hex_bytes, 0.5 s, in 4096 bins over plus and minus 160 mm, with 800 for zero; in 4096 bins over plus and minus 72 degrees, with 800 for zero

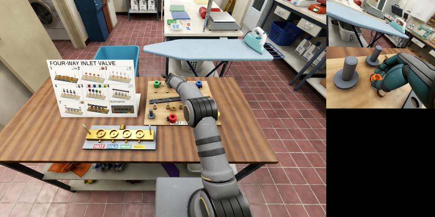R 105 594 695, -12 93 34, 81 -11 58, 14, tips 13 26 104, 20 52 105, 5 53 104. Base. Camera 1480, 0 76 65, 100 0 0

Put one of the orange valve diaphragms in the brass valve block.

8B064A59086180F70AFF27F77A981E80582B812805824815800800800
